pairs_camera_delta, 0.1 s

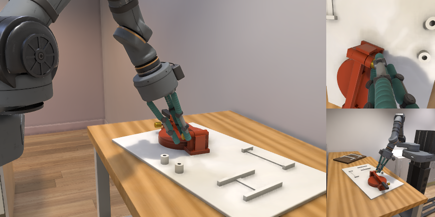R 50 73 879, 41 84 36, -13 45 -88, 22. Base. Camera 353, 0 -97 -25

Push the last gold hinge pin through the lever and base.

position x=+0 y=-1 z=+1 rotation rx=+0.5 ry=+0.0 rz=+0.0 grip=+11
